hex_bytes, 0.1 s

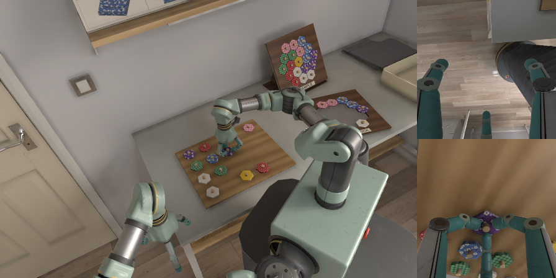R -44 964 895, 0 100 0, 38 0 -92, 23, tips 0 -20 132, 17 10 133, -17 10 132. L -229 823 410, 0 100 0, 62 0 79, 142, tips 0 82 147, 71 -41 147, -71 -41 147. Base. Camera 1781, -10 70 71, 99 14 0

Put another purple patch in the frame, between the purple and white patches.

800800800800800800E6E800800800800800800800800800800800800800800800000800800800800800800800800800800800800
